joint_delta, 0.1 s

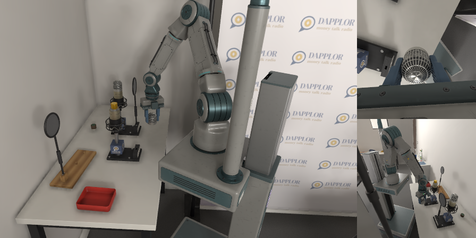R joints 45 35 30 126 -38 28 -129, 439 -132 156, 0 0 -100, -58 -81 0, 46. Torso joints 592. Base. Camera -245 837 786, 42 -78 -47, -87 -50 4

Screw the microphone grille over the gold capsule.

R551451593489547576379494
